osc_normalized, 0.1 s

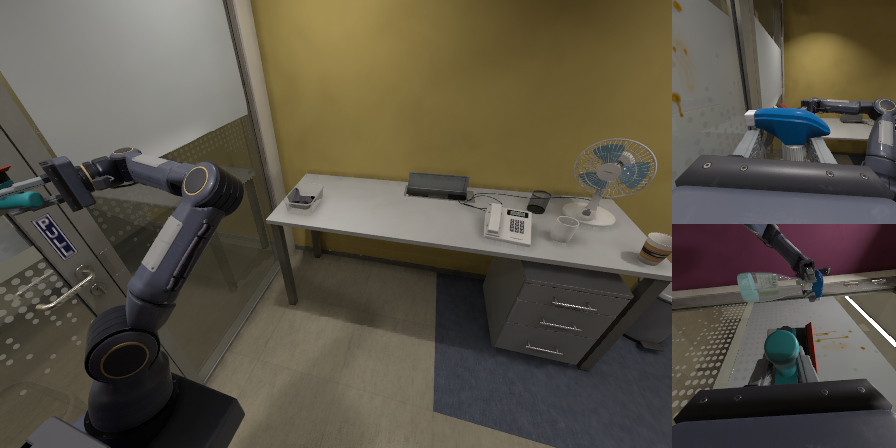R 353 -295 1348, 37 93 0, 0 0 100, 30. L 370 -11 1452, 14 -99 -1, -98 -14 -10, 58. Base. Camera -454 -57 1607, 30 -76 -58, -94 -33 -6

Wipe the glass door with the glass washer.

[0.023, 0.052, 0.001, 0.007, 0.000, -0.027, 1.00, -0.046, 0.085, 0.054, -0.005, 0.006, -0.029, -0.14, 0.000, 0.000, 0.000]
